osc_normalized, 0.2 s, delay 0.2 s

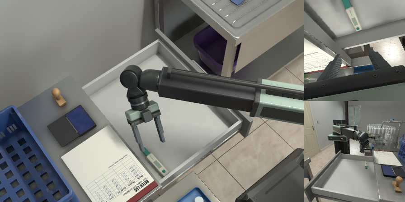R 510 556 178, -62 18 -76, -16 -98 -11, 71. Camera -2 875 1483, 43 -28 -86, -61 -79 -5

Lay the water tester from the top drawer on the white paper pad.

[-0.001, -0.001, -0.144, -0.003, -0.010, 0.000, -0.28]
